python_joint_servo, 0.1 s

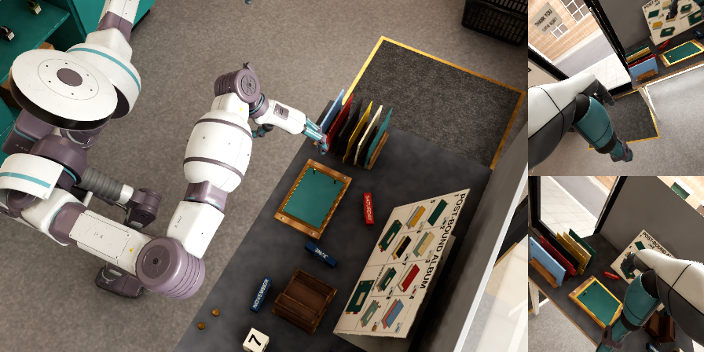R joints 145 20 -81 108 72 -97 84, 685 111 1106, 5 -1 -100, 100 2 5, 119, tips 21 -36 139, 30 150 140, 6 151 141. L joints -37 77 126 124 103 -100 23, 405 523 1179, 0 0 -100, -100 0 0, 69, tips 22 5 153, 21 -114 155, 9 -54 93. Torso joints 280. Base. Camera 845 -683 2372, -14 47 -87, 97 25 -1
right.servo_j([2.524, 0.354, -1.405, 1.885, 1.251, -1.700, 1.461])
right.gripper.move(0.119)
right.move_thumb(0.021, -0.036, 0.139)
right.move_index(0.030, 0.150, 0.140)
right.move_middle(0.006, 0.151, 0.141)
left.servo_j([-0.652, 1.337, 2.196, 2.164, 1.798, -1.752, 0.405])
left.gripper.move(0.069)
left.move_thumb(0.022, 0.005, 0.153)
left.move_index(0.021, -0.114, 0.155)
left.move_middle(0.009, -0.054, 0.093)
torso.move(0.280)
base.move(0.000, 0.000, 0.000)

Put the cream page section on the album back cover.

right.servo_j([2.536, 0.359, -1.416, 1.921, 1.190, -1.683, 1.449])
right.move_thumb(0.021, -0.025, 0.145)
right.move_index(0.030, 0.140, 0.147)
right.move_middle(0.006, 0.143, 0.147)
left.servo_j([-0.667, 1.414, 2.139, 2.154, 1.731, -1.687, 0.452])
left.gripper.move(0.057)
left.move_thumb(0.022, -0.005, 0.153)
left.move_index(0.022, -0.107, 0.155)
left.move_middle(0.008, -0.054, 0.093)
